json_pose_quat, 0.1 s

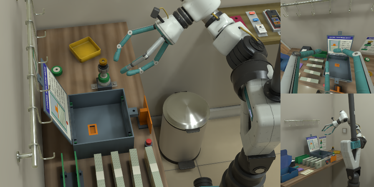R 474 -64 371, 76 33 -56, 0 -86 -50, 50, tips 0 -30 200, 28 16 200, -28 16 200. Base. Camera 495 790 1276, -5 -64 -77, -100 4 4
{"arm": {"position": [0.474, -0.064, 0.371], "rotation": [0.238, -0.877, 0.108, -0.404], "gripper": 0.050, "thumb": [0.000, -0.030, 0.200], "index": [0.028, 0.016, 0.200], "middle": [-0.028, 0.016, 0.200]}, "base": [0.000, 0.000, 0.000]}

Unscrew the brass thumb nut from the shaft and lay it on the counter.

{"arm": {"position": [0.487, -0.106, 0.353], "rotation": [0.236, -0.893, 0.187, -0.335], "gripper": 0.034, "thumb": [0.000, -0.020, 0.198], "index": [0.017, 0.009, 0.197], "middle": [-0.017, 0.009, 0.197]}}
